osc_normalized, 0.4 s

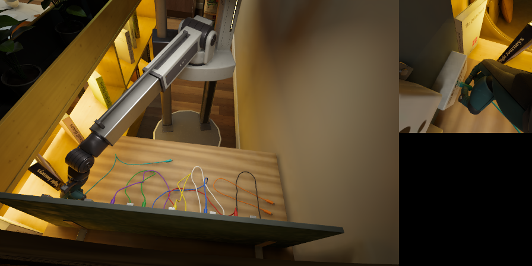R 750 -524 51, 55 26 -80, -17 -90 -40, 0, tips 17 37 105, 19 56 103, 7 33 70, -8 28 63, -17 31 56. Base. Camera 1011 -160 899, -57 15 -81, 12 99 9

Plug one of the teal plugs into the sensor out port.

[0.027, -0.006, -0.001, 0.001, -0.004, 0.008, 1.00, 0.000, 0.000, 0.000, 0.000, 0.000, 0.000, 0.000, 0.000, 0.000, 0.000, 0.000, 0.000, 0.000, 0.000, 0.000, 0.000, 0.000, 0.000]
